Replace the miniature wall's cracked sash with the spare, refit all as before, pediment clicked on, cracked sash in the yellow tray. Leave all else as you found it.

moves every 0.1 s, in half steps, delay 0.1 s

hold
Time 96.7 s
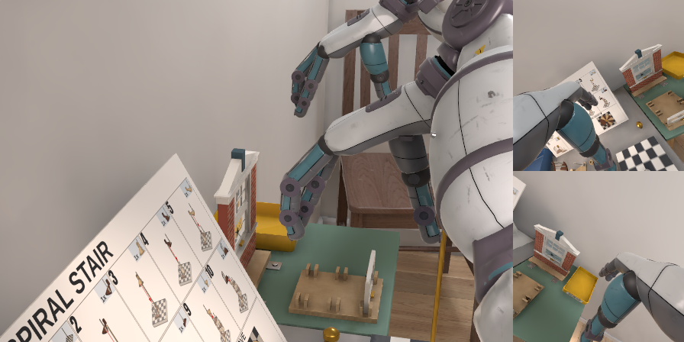C521 R537586549499600500402499519119t521486652i530630654m506630655e631582623 L531587440500600499598500482119t522514652i530370654m506370654e555582331

hold
Li501500500m501500500
Li503500500m502500500
Li503500500m503500500
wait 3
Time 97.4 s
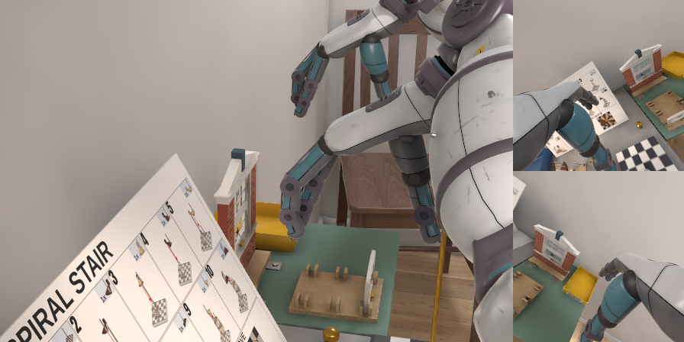C521 R537586549499600500402499519119t521486652i530630654m506630655e631582623 L531587440500600499598500482119t522514652i534371654m509370654e555582332

Li501500500
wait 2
Ri501500500m501500500
Ri503500500m502500500
Rm503500500
Ri502501500
hold
Ri501500500
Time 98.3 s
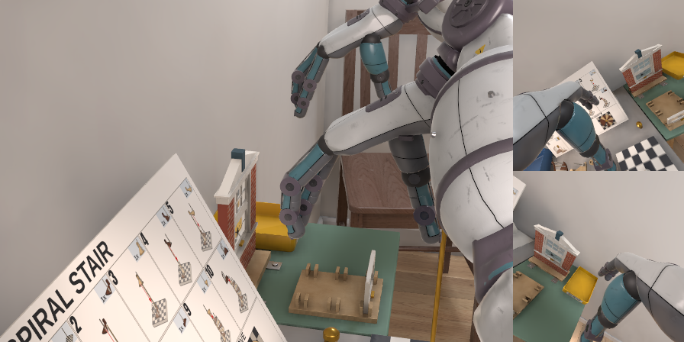C521 R537586549499600500402499519119t521486652i533630653m509630655e631582623 L531587440500600499598500482119t522514652i534371654m509370654e555582332

hold
Ri500497501
Rt500503501i500494501m500496500 L502492496e502484493
Rt500507501i500491501m500493500 L507478490e507460482
Rt500510501i500490500m500490500 L512454483e513428470
Rt500510501i500490500m500490500 L517430477i500501500e521400461
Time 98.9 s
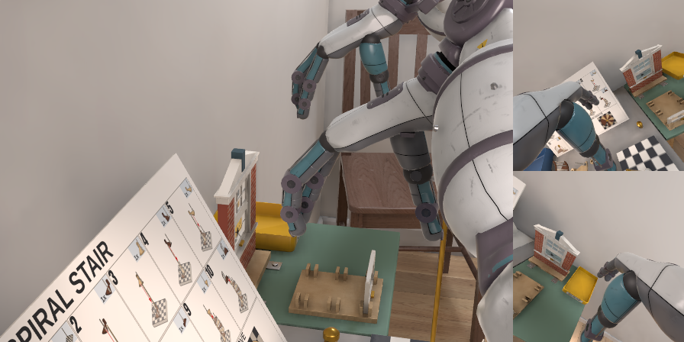C521 R537586549499600500402499519115t521490653i533623655m509626654e631582623 L532585439500600499598500482119t522514652i534371654m509370654e555578330

Rt500510500i500490500m500489500 L502434503t500497501i500507501m500504500e505396484
Rt500510500i500490500m500489500 L476460551501502502500t500493501i500510501m500507500e468430534
Rt500510500i500490500m500489500 L452486589501502502500t500490501i500511500m500510500e438466577
Rt500510500i500490500m500490500 L445498602501502502500t500490500i500510500m500510500e437470586
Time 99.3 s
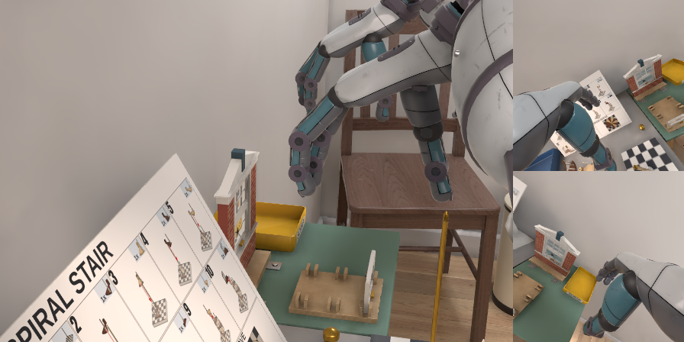C521 R537586548499600500402499519087t522503654i533609655m509612654e631582623 L532573441499600500598500481114t522510653i534378655m509374654e555560329

Rt500510500i500490500m500490500 L446500601501502504500t500490500i500509500m500511500e445468582
Rt500510500i500489500m500489500 L451500598t500490500i500510500m500511500e449478584
Rt500509500i500489500m500489500 L453502596502502506500t500489500i500510500m500511500e451496588
Rt500509500i500489500m500489500 L450506599t500489500i500511500m500511500e455502590
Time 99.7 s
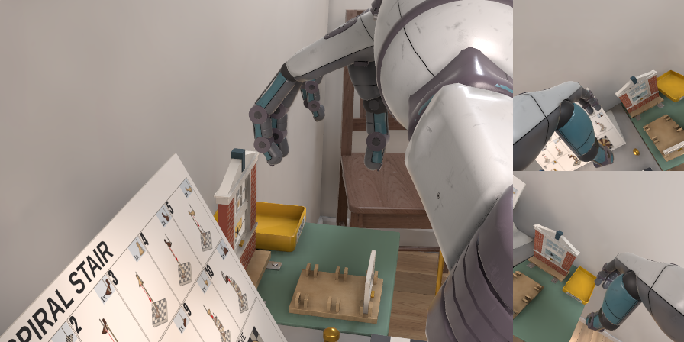C521 R537586549499600500402499519059t522517654i533594655m509597655e630582623 L519573464498600499598502480084t522495653i534393655m509389654e539554352

Rt500509500i500489500m500489500 L447512598502502503500t500489500i500511500m500511500e461504587
Rt500510500i500494500m500490500 L448512600504502505500t500489500i500511500m500511500e467500588
Rt500510500i500496500m500495500 L450514599t500490500i500511500m500510500
Rt500500499i500498500m500499500 L450514596502502506500t500491500i500505500m500510500
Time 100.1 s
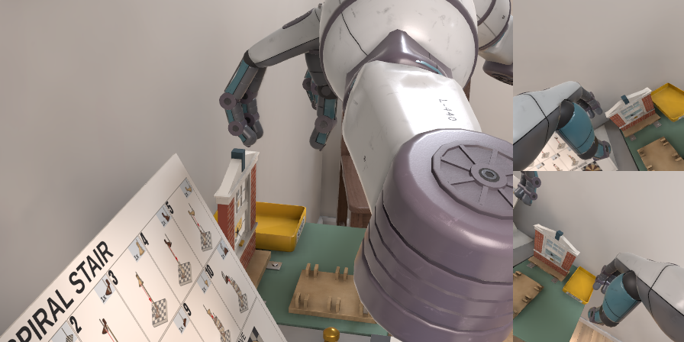C521 R537586549499600500402499519037t521527654i533583655m509585655e630582623 L509575482497600500598503479059t522483653i534405655m509402655e533554366

Rt500507498i500494499m500495499 L452516592502502506500t500491500i500504500m500505500
Rt500502500i500499500m500498500 L454516585t500498500m500505500e484504578
Rt500503501i500501500 L466520564t500497500e490506556
Rt500502500i500500499m500499500 L481526537i500502500e495512526
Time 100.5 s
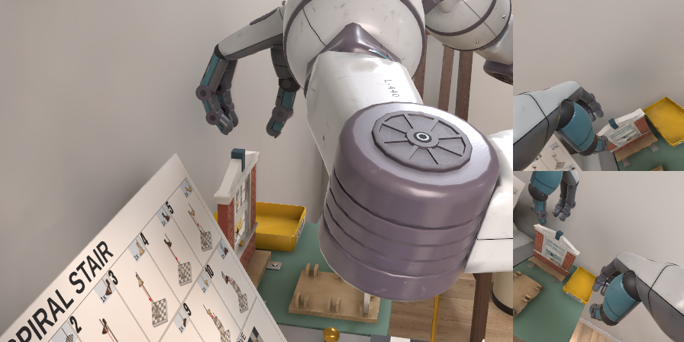C521 R537586549499600500402499519026t522534653i533579655m509580654e631581623 L498578504495600500597505478041t522474653i534412655m509412655e528554387

Rt500501500i500501500m500501500 L492528513502500503500t500491499i499505499m500504499
L497518502t500499500i500500499m501500500
L500510500i500498500m500499500
hold
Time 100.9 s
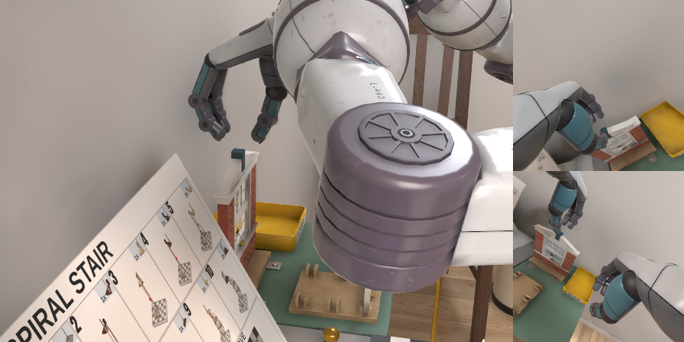C521 R537586549499600500402499519026t522535653i533581655m509581654e631581623 L496582507494600501597506478033t522468653i533416654m509415654e527556388

Lt500501500
hold
hold
L499512498t500498500i500501500m500502500
L497524500t500495500i500504500m500505500
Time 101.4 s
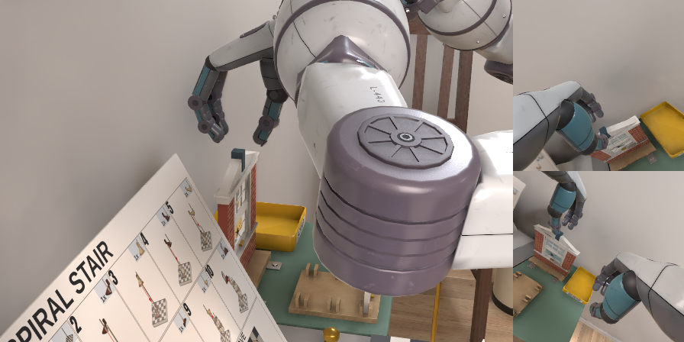C521 R537586549499600500402499519027t522534653i533581655m509582654e631581623 L496583507493600501597507478038t522471653i533413654m509413654e527557388

L497536500
L497540500502500499500t500496500i500504500m500504500
L500536500i500501500m500501500
L500526500t500490498i500504499m500505499
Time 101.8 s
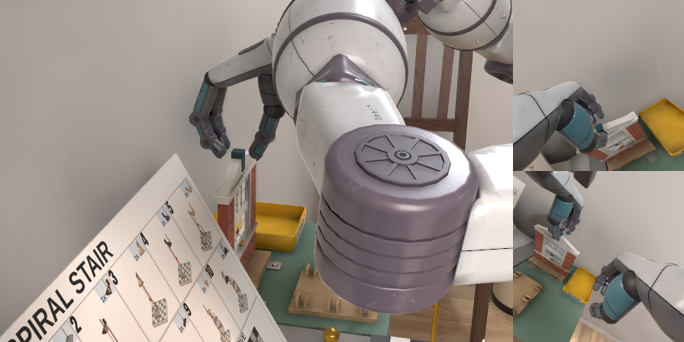C521 R537586549499600500402499519027t522534653i533581655m509582654e631581623 L496589507494600502597506478029t522466653i533417654m509418654e528561387

L500516500t499500500i500502500m501500500
L500510500t500496499i500503500m500503499
Lt500504501i500500501m500498501
hold
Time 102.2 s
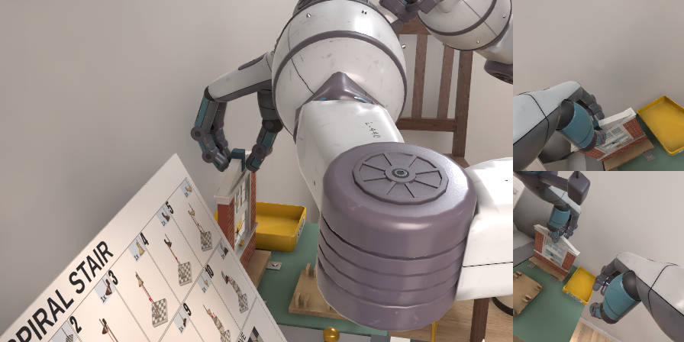C521 R537586549499600500402499519027t522534653i533581655m509582654e631581623 L496593507494600502597506478022t521462653i533420654m509420654e528564387

Lt500502501i500501500m500500501
Lt500496500i500505500m500505500
Lt500495500i500506500m500506500
Lt500495500i500505500m500506500
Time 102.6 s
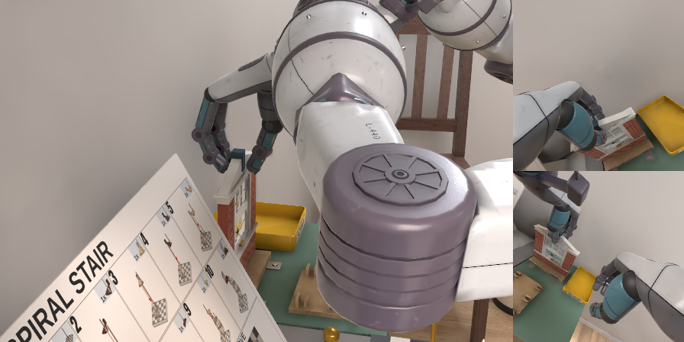C521 R537586549499600500402499519027t522534653i533581655m509582654e631581623 L496593507494600502597506478019t522462653i534422655m509422655e528564387

Lt500496500i500506500m500506500
Lt500501500i500506500m500500499
Lt500495499i500503499m500504498
Lt501483495i499507497m499509496
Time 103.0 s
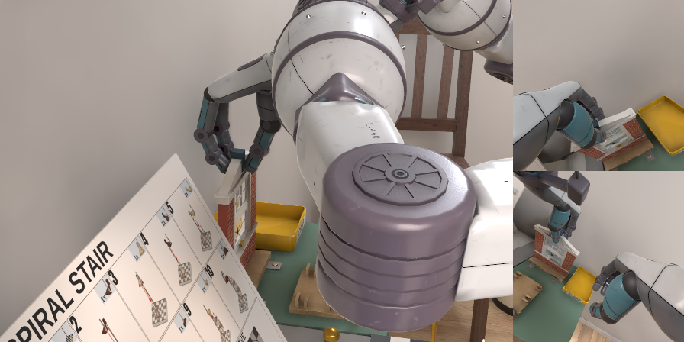C521 R537586549499600500402499519027t522534653i533581655m509582654e631581623 L496593507494600502597506478014t522460654i534427656m509425655e528564387

Lt503473490i498512495m499514494
Lt503470488i497514494m499515493
L500498500i497515494m499516493
L500486500e500484503
L500474500
L500464500
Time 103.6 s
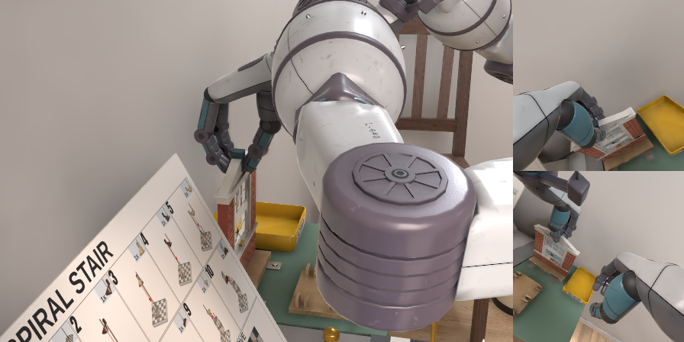C521 R537586549499600500402499519027t522534653i533581655m509582654e631581623 L496593507494600502597506478010t522457653i534428654m510426655e528563387

L500468500
L500476500
L500486500
hold
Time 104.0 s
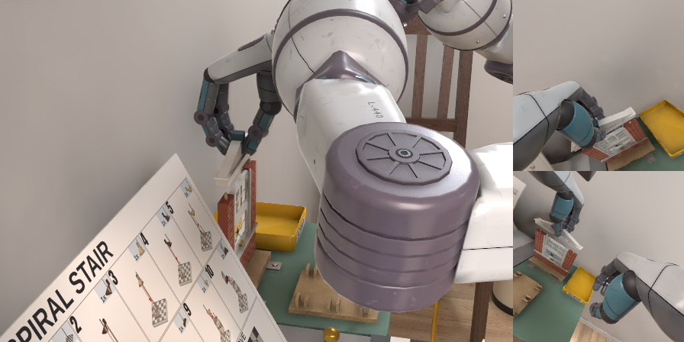C521 R537586549499600500402499519027t522534653i533581655m509582654e631581623 L496586507494600502597506478010t522457653i534428654m510426655e528560387

hold
hold
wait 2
L505496486t503475491i497512495m498513494
L510492470t502478492i498511496m499512495
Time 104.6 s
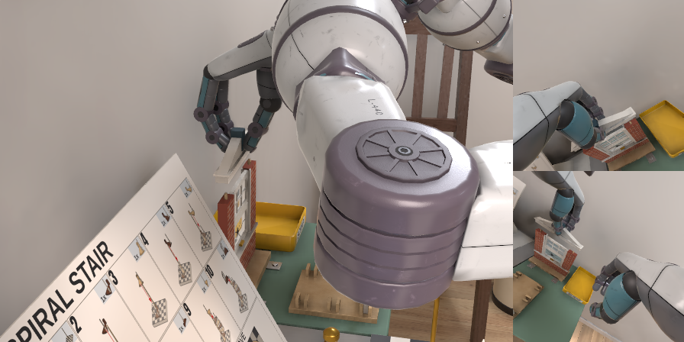C521 R537586549499600500402499519027t522534653i533581655m509582654e631581623 L496586507494600502597506478010t522457653i534428654m509426655e528559387

L518488444t502481494i498510497m499511496e510492447
L524486426t502482494i499509497m499510496e515492428
L528482411t502484495e521494416
R499500498 L532480403i498508497m499509496e527498409
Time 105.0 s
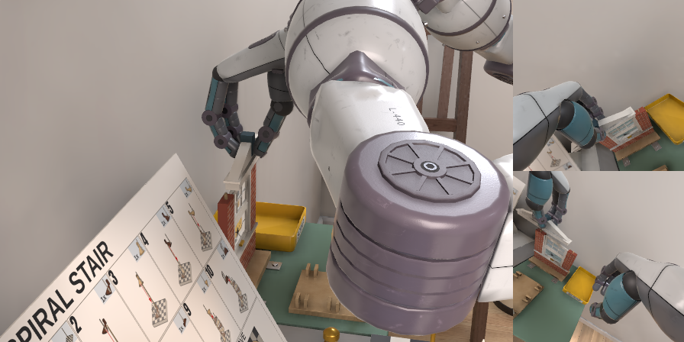C521 R537586549499600500402499519027t522534653i533581655m509582654e631581623 L500583494493600502597507478011t522458653i534427655m509426655e530558377

R489500488 L534482399t501485495e533496405
R476498475 L534484399e538494405
R457496457501502502500 L531484399m500508497
R441496442 L531488396t501485496i499507498
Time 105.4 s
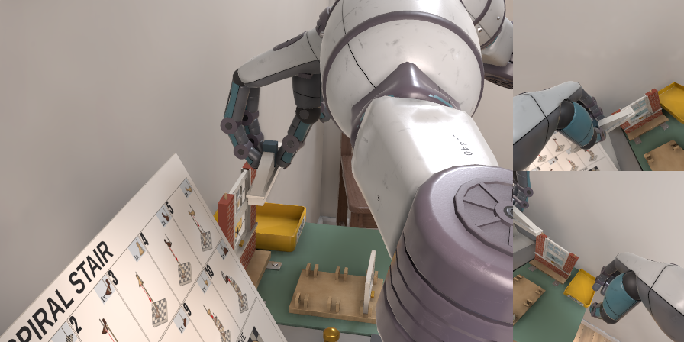C521 R533586546499600500402499519027t522534653i533581655m509582654e627582622 L507579473493600502597507478011t522458653i533428654m508427655e537558357

R428496429 L531490396499500498500
R423498425501502502500 L532492397e562498403
R423500423 L532492397m500507497e570494401
R423502423501502504500 L532492397e577496406
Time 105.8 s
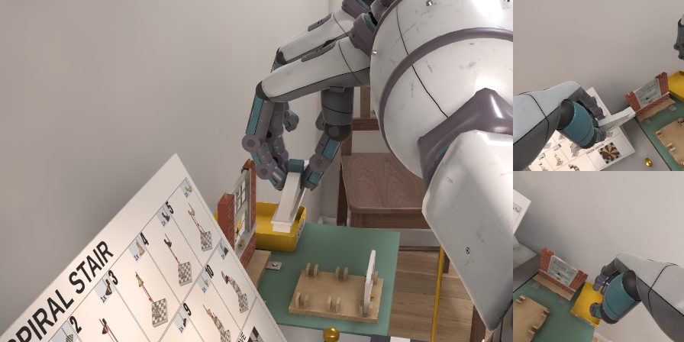C521 R518586531499600500402499520027t522534653i533581655m509582654e605586611 L514578452493600502597507478011t522458653i533427655m509426655e548558337

R422504421 L532494397e584500409
R423510423 L534498399499500498500e591504408
R428510429502502503500 L530498407e591500418
R438512439 L525500418e586498432
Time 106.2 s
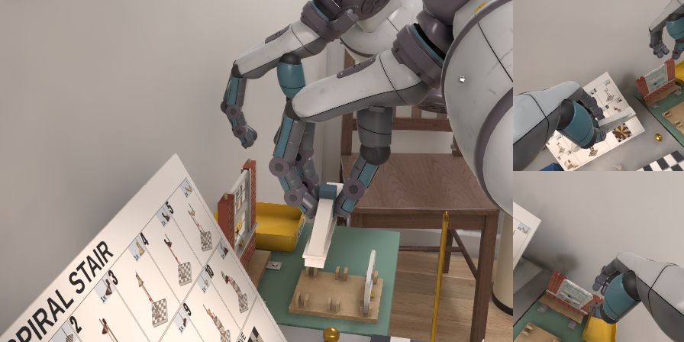C521 R502587514498600501402497521027t522534653i533581655m509582654e586587596 L522577431493600502597507478011t522458653i533427655m509426655e566558317

R458518459 L521498439
R478526481 L514498459
R492524496 L507500477
R498518501 L503500488
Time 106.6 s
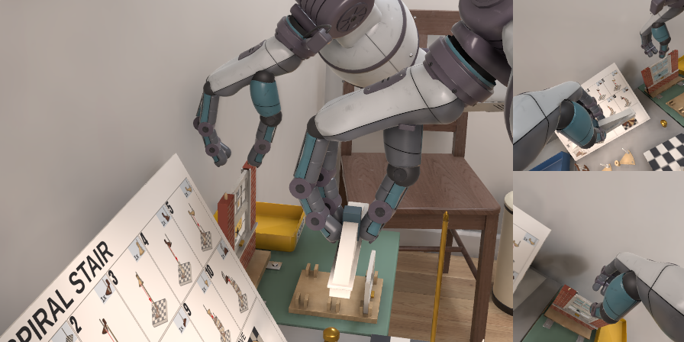C521 R494590507497600502403496522027t522534653i533581655m509582654e578588587 L526576419493600502597507478011t522458653i533427655m509426655e581558305

R501508502498500501500 L502500493
hold
R500500500
hold
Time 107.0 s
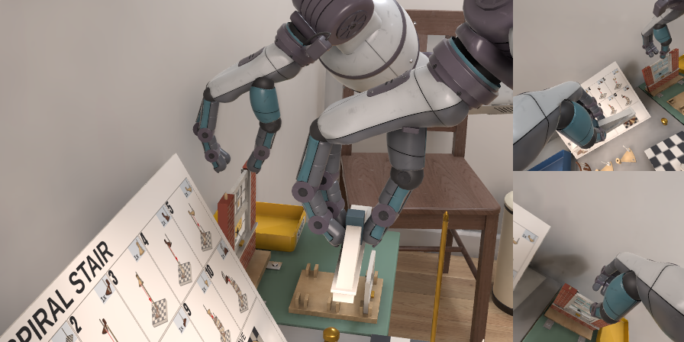C521 R494592507496600501403496522027t522534653i533581655m509582654e578590588 L526577418493600502597507478011t522458653i533427655m509426655e584558304

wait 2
R501514502t500501500i500498500m500498500
R501528502500500503500t500505500i500495500m500495500e512510509
R501536502
R501534502t500504500m500496500
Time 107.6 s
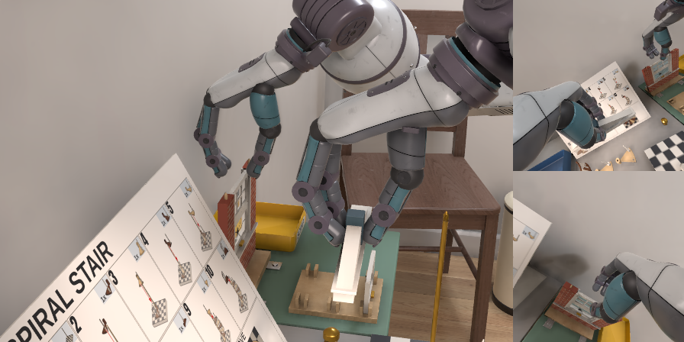C521 R494595507495600501403495522023t522536653i533579655m509580655e580591589 L526577418494600502597507478011t522458653i533427655m509426655e584558304

R500526500t500503499i500498499m500498499
R500514500t499500500i500499500m500499500
R500506500t500501500i500499500m500499500
Rt500506498i500497499m500497499
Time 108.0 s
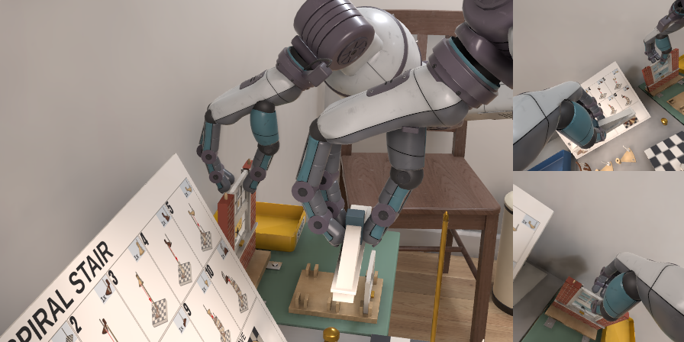C521 R494600507495600501403495522015t522540653i533575654m509576654e581594589 L526577418494600502597507478011t522458653i533427655m509426655e584558304

Rt500501500i500501500m501500500
Rt500501501i500498501m500498501
Rt500500501i500497501m500497501
Rt500503500i500495500m500495500
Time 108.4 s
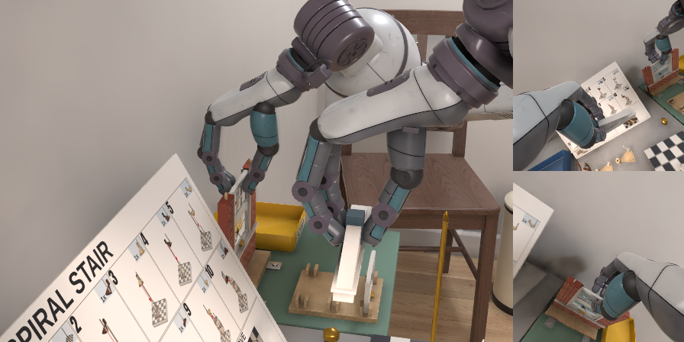C521 R494601507495600501403495522012t522542653i534574655m509574655e581594589 L526577418494600501597507478011t522458653i533427655m509426655e584558304

Rt500505500i500493499m500494499
Ri500494500m500495500
Rt500501500i500499500m500499500
Rt500504499i499498499m500498499
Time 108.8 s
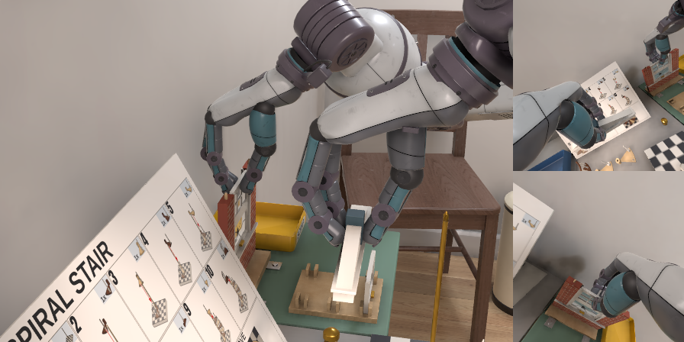C521 R494600507495600501403495522004t522545653i534569655m509569655e581594589 L526577418494600501597507478011t522458653i533427655m509426655e584558304

Rt501509496i499496497m499496497
Rt501513495i499493497m499494497
hold
R500492500
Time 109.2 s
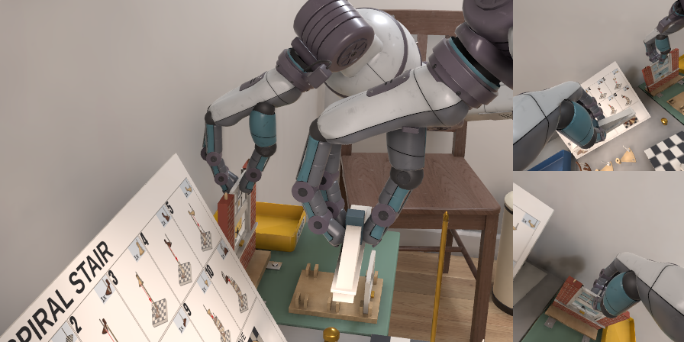C521 R494601507495600501403495522002t522546652i534568654m509568654e581594589 L526577418494600501597507478011t522458653i533427655m509426655e584558304

R500480500
R500458500
R500438500
R509426496501500502500e482460496
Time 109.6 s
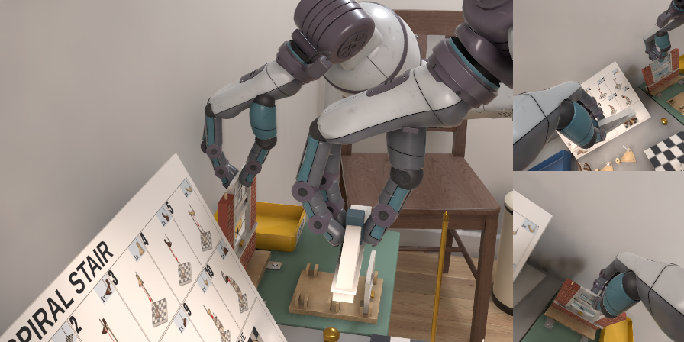C521 R494596507495600501403495522001t522547652i534568654m509568654e580592589 L526577418494600501597507478011t522458653i533427655m509426655e584558304

R527428489502500506500e490456503
R554450482504500512500e507448522
R577490476505500519500e523472530
R585532473505500524500e531510531
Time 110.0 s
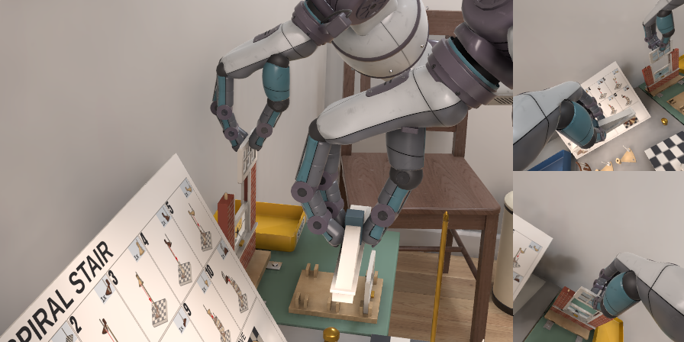C521 R500583505490599502403490522001t522547652i534568654m509568654e579583590 L526577418494600502597507478011t522458653i533427655m509426655e584558304

R575564476505500524500
R563582480506500521500
R555590480506500521500
R549586485506500521500e536552511
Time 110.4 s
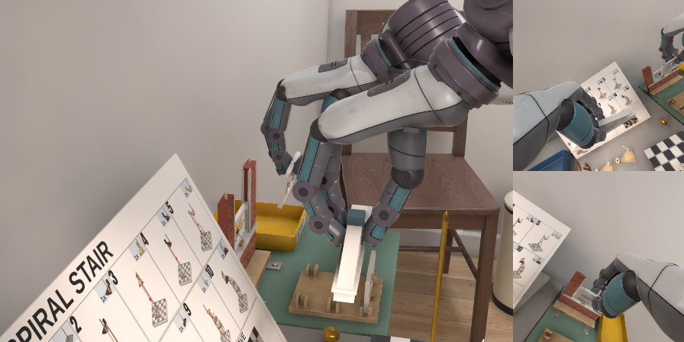C521 R516596500471595507407470521001t522547652i534568654m509568654e587592596 L526577418494600502597507478011t522458653i533427655m509426655e584558304

R543576487503500518500e532544509
R530560490502500513500e524536505
R515548493e516528501
R503532498
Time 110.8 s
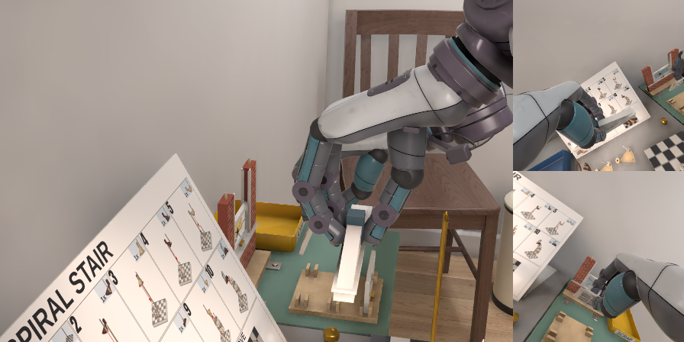C521 R523609498460591509411459520001t522547652i534568654m509568654e592599597 L526577418494600502597507478011t522458653i533427655m509426655e584558304

R500518500
R500508500
hold
R500502500
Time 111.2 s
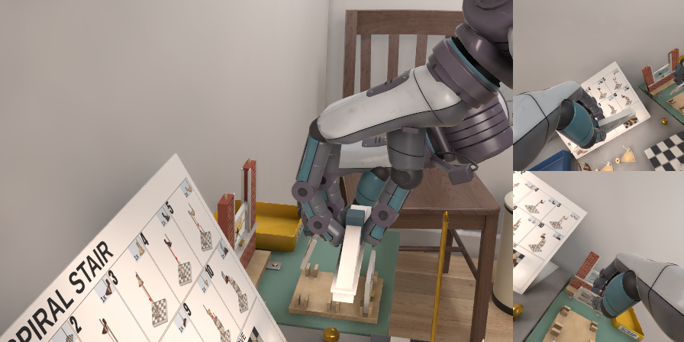C521 R524614498460591509411459520001t522547652i534568654m509568654e594601597 L526577418494600502597507478011t522458653i533427655m509426655e584558304

hold
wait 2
R504512499502502506500
R507526500504502509500
R506536501
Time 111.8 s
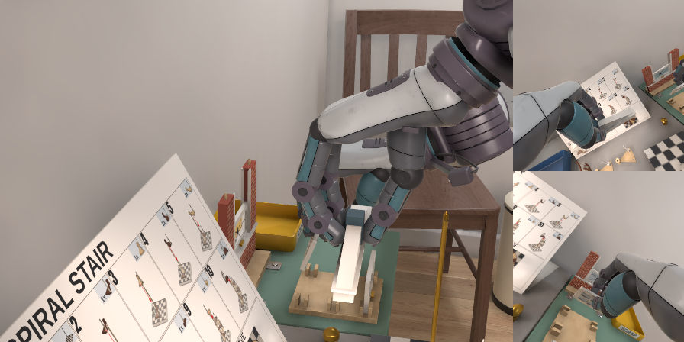C521 R524615498458590510412457521001t522547652i534568654m509568654e594602597 L526577418494600502597507478011t522458653i533427655m509426655e584558304

R503538500e512516503
R500534500e510512503
R500526500e507510500
R500516500e506506501
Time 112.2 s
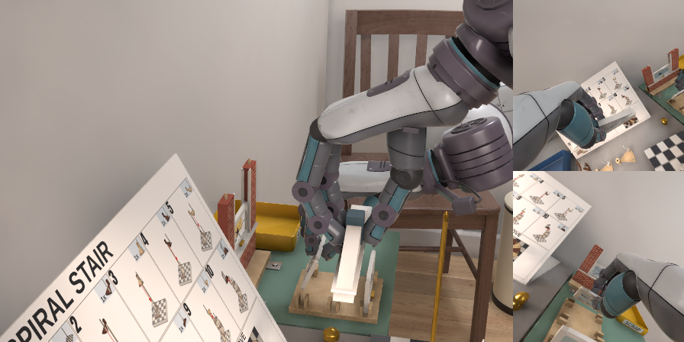C521 R525622498456589511413455520001t522547652i534568654m509568654e596606597 L526577418494600501597507478011t522458653i533427655m509426655e584558304

R500510500e503504500
R502506499e503504500
R504504499e502502499
R502502499498500494500e497498500
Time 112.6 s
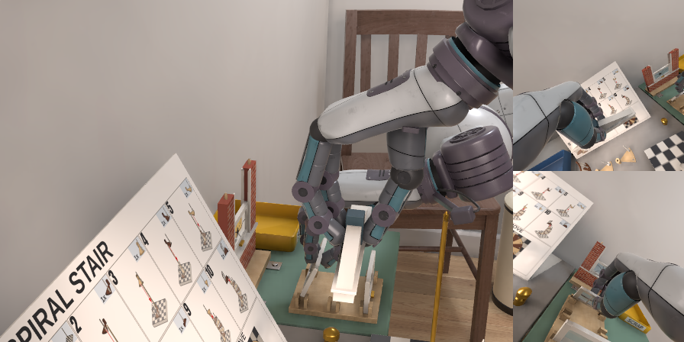C521 R525625498456589511413455520001t522547652i534568654m509568654e597607598 L526577418494600501597507478011t522458653i533427655m509426655e584558304

R496502501498500487500e493494498 L500500500
R487500502495500476500
R482500503491500469500
R481502505492500466500e482482496
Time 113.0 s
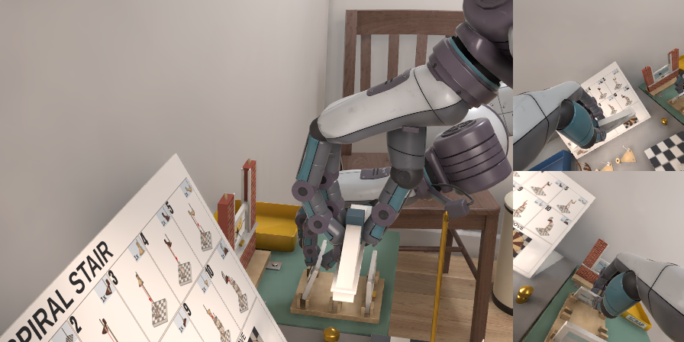C521 R524625498465593509409463521001t522547652i534568654m509568654e596606597 L526576418493600501597507478011t522458653i533427655m509426655e584558304

R481504505492500466500i498493498m500493497e481480495
R484506505494500472500
R488508504495500481500
R494506502
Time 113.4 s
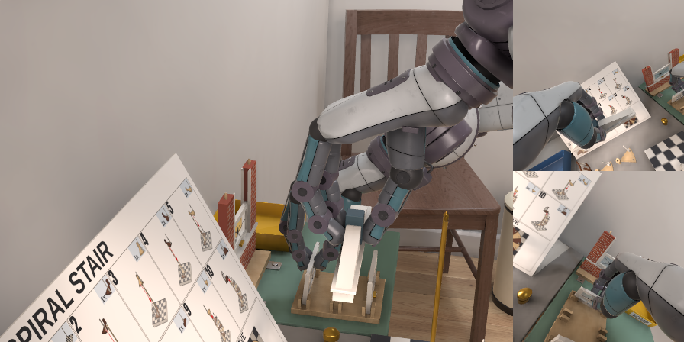C521 R521627498487599504404487523001t522546652i534568654m509568654e593603596 L526576418494600501597507478011t522458653i533427655m509426655e584558304

hold
R500502500500500500500
hold
hold
Rt501506499i499497499m500497499
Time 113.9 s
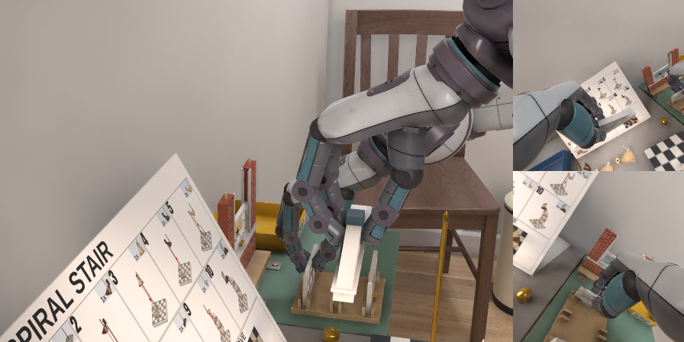C521 R521627499491600503403491523001t521546652i533567654m509568654e592603596 L526576418494600502597507478011t522458653i533427655m509426655e584558304

Rt500499500i500499500m500499500
Ri500501500m500501500
hold
Rt500500499i500501500m500502500
Rt500499500i500502500
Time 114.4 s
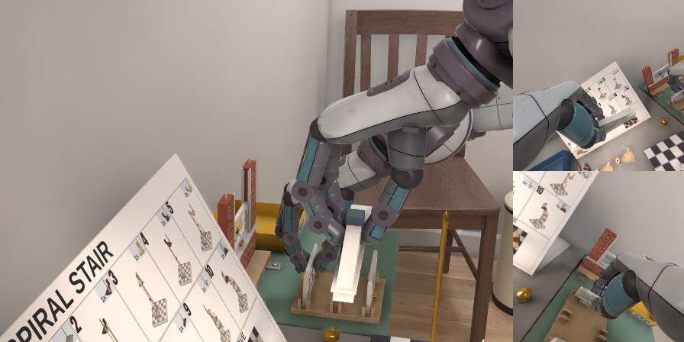C521 R521627499491600503403491523004t521544653i533569655m510569654e592603596 L526577418494600502597507478011t522458653i533427655m509426655e584558304

Rt500495500i500506500m500505500
Rt500491501i500511500m500510500
Rt500491501i500510500m500510500
Rt500495500
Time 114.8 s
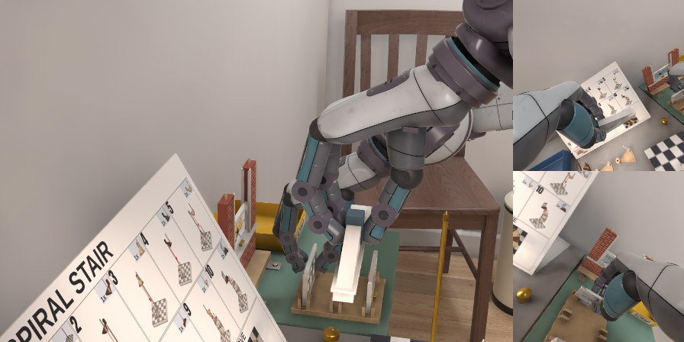C521 R521627499491600503403491523015t521539653i533575655m510575654e592603596 L526577418494600501597507478011t522458653i533427655m509426655e584558304

hold
hold
R500492500
R500478500
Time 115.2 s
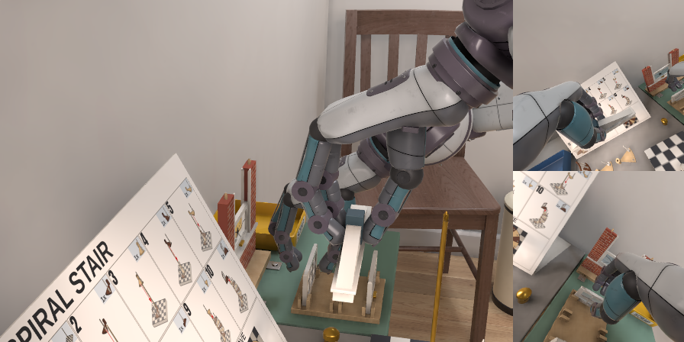C521 R521627499491600503403491523026t521535653i533581655m510581654e592603596 L526577418494600501597507478011t522458653i533427655m509426655e584558304

R497458500t500500501
R494436502e479466496
R484420505499500498500e475456497
R472408509e471450495
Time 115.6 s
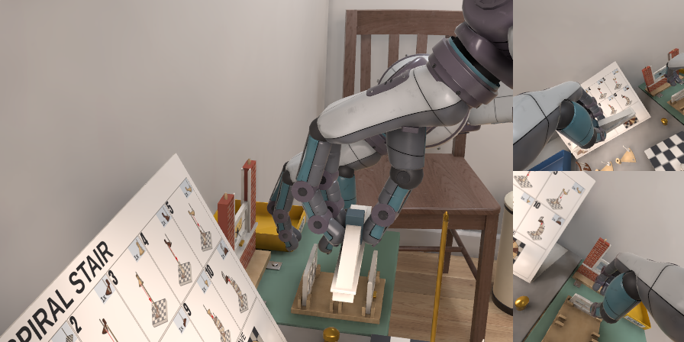C521 R520617499491600503403490523026t521535654i533581655m510581654e590599595 L526576418494600501597507478011t522458653i533427655m509426655e584558304

R461406512499500496500e468450491
R457404516499500496500e470448490
R448414517e474452492
R437430520498498497500e477460490
